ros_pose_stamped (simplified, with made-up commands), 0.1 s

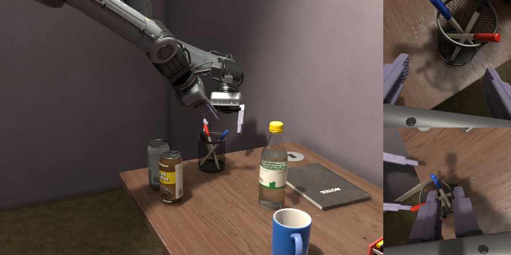R 440 -63 917, 35 50 -79, 44 -83 -34, 20. L 429 85 822, 10 -67 -74, -99 -10 -4, 94. Base. Camera 788 -1109 1269, -34 88 -33, 93 36 0
right_pose: {position: {x: 0.4403, y: -0.0634, z: 0.9168}, orientation: {x: -0.929, y: -0.179, z: -0.232, w: 0.226}}
right_gripper: {position: 0.0198}
left_pose: {position: {x: 0.4291, y: 0.0847, z: 0.8220}, orientation: {x: 0.687, y: -0.629, z: 0.284, w: 0.227}}
left_gripper: {position: 0.0940}
base: {forward: 0.0000, left: 0.0000, turn_left: 0.000}

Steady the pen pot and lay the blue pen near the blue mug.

right_pose: {position: {x: 0.4412, y: -0.0435, z: 0.9005}, orientation: {x: -0.919, y: -0.207, z: -0.238, w: 0.235}}
left_pose: {position: {x: 0.4266, y: 0.0801, z: 0.8192}, orientation: {x: 0.651, y: -0.647, z: 0.287, w: 0.275}}
base: {forward: 0.0002, left: 0.0002, turn_left: 0.000}
